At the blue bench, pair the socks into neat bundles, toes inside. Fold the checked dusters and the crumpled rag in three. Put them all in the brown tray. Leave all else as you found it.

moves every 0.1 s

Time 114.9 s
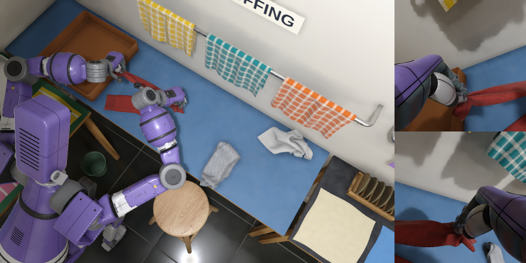C569 R481799396511599506586487550000t513542624i521547625m505549626r487547622e480783315 L421798434503599513475513404000t515460625i522450626m508450625r488453621e338761409

R502517499 L499517502
R501517499499499501500 L499517501499500500500
R501517497 L499517499
R499516496 L498516497499500501500
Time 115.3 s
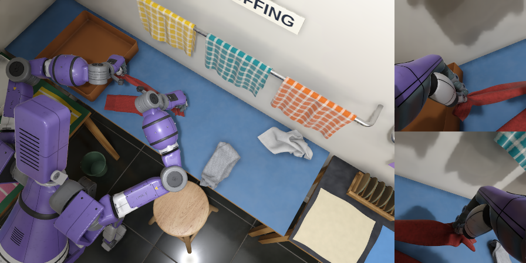C569 R482805395509599506586489551000t513542624i521547625m505549626r487547622e481787313 L421806434503599511475511404000t515460625i522450626m508450625r488453621e337765410

R497516494 L496516495
R495516493 L494516492
R494515491 L494515491
R493513491 L494513490e493502501
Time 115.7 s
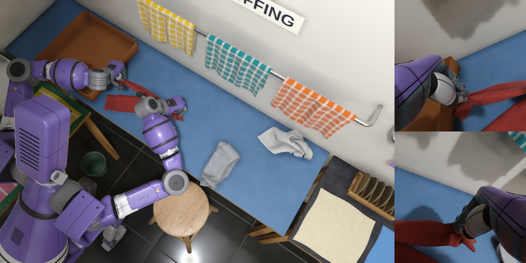C569 R480812392509599506585489551000t513542624i521547625m505549626r487547622e482791310 L419812431502599510475510404000t515460625i522450626m508450625r488453621e336768411

R493512490 L493512490e493502501
R492511489 L492511489e494503501
R492512488e503503491 L492511488e494504501
R492511488 L492511488e494503501
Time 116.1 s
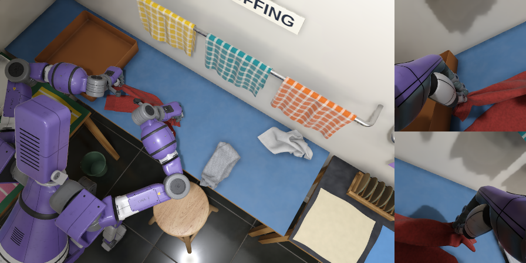C569 R477817388509599506586489551000t513542624i521547625m505549626r487547622e483793307 L416817427502599510475511404000t515460625i522450626m508450625r488453621e333769411

R492510488 L492511489
R493511488 L492512489
R493512489 L493511489
R492512489 L493511489
